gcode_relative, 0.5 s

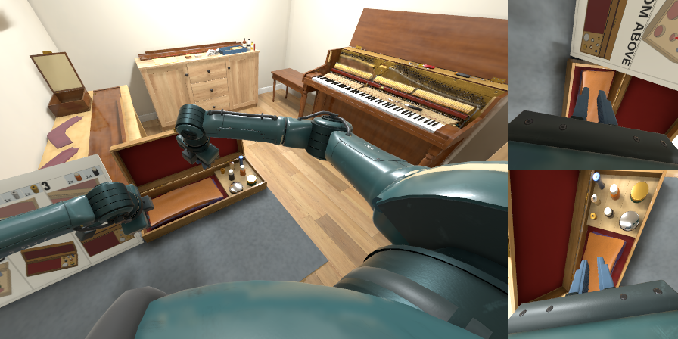R 577 -120 189, 40 -7 -91, -83 -46 -33, 16. L 526 87 122, 50 0 -87, 87 0 50, 16. Base. Camera 101 -41 594, 62 -36 -69, -50 -87 0

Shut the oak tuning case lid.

T1 G91 G1 X59.9 Y12.9 Z72.6 A-16.6 B8.5 C30.0 S16.3
T2 G91 G1 X-56.3 Y27.0 Z32.2 A-0.2 B13.2 C-0.1 S16.4
